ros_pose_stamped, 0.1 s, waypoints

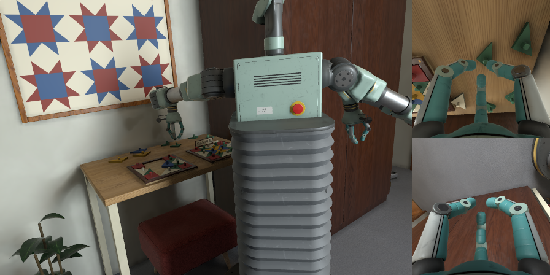R 321 -384 71, 14 -25 -96, 16 96 -23, 22, tips 0 -19 146, 16 9 146, -16 9 146. L 540 532 65, -1 0 -100, 42 91 -1, 22, tips 0 19 146, 16 -9 147, -16 -9 146. Base. Camera -988 84 462, 95 17 -26, 15 -99 -9
right_pose: {position: {x: 0.3208, y: -0.3841, z: 0.0713}, orientation: {x: 0.069, y: 0.987, z: -0.119, w: 0.078}}
right_gripper: {position: 0.0218}
right_thumb: {thumb_x: 0.0000, thumb_y: -0.0190, thumb_z: 0.1463}
right_index: {index_x: 0.0164, index_y: 0.0094, index_z: 0.1461}
right_middle: {middle_x: -0.0164, middle_y: 0.0094, middle_z: 0.1461}
left_pose: {position: {x: 0.5404, y: 0.5325, z: 0.0654}, orientation: {x: -0.215, y: -0.977, z: 0.003, w: 0.003}}
left_gripper: {position: 0.0216}
left_thumb: {thumb_x: 0.0000, thumb_y: 0.0192, thumb_z: 0.1461}
left_index: {index_x: 0.0161, index_y: -0.0091, index_z: 0.1466}
left_middle: {middle_x: -0.0163, middle_y: -0.0092, middle_z: 0.1463}
base: {forward: 0.0000, left: 0.0000, turn_left: 0.000}

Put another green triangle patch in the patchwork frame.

right_pose: {position: {x: 0.3199, y: -0.3836, z: 0.0718}, orientation: {x: 0.069, y: 0.987, z: -0.119, w: 0.078}}
right_gripper: {position: 0.0220}
right_thumb: {thumb_x: 0.0000, thumb_y: -0.0188, thumb_z: 0.1463}
right_index: {index_x: 0.0167, index_y: 0.0095, index_z: 0.1462}
right_middle: {middle_x: -0.0167, middle_y: 0.0095, middle_z: 0.1462}
left_pose: {position: {x: 0.5515, y: 0.5336, z: 0.0643}, orientation: {x: -0.204, y: -0.979, z: -0.002, w: 0.001}}
left_gripper: {position: 0.0213}
left_thumb: {thumb_x: 0.0000, thumb_y: 0.0184, thumb_z: 0.1461}
left_index: {index_x: 0.0162, index_y: -0.0092, index_z: 0.1465}
left_middle: {middle_x: -0.0164, middle_y: -0.0092, middle_z: 0.1463}
base: {forward: -0.0001, left: -0.0003, turn_left: 0.000}
